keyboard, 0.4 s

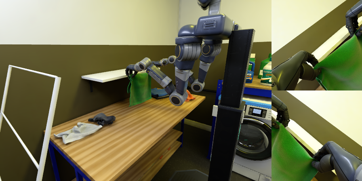R 109 200 1305, -51 83 22, -76 -56 33, 4, tips 16 34 125, 21 53 126, 1 52 128, -13 48 122, -28 49 110. L -37 205 1140, -29 83 47, 43 55 -71, 3, tips 19 -42 123, 22 -64 124, 9 -56 129, -13 -54 122, -28 -56 109. Base. Camera 1354, -1 28 96, 100 3 0

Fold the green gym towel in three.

R> a5 f35 w9 e1 x4 L> a12 f43 w4 i1 q1 x3
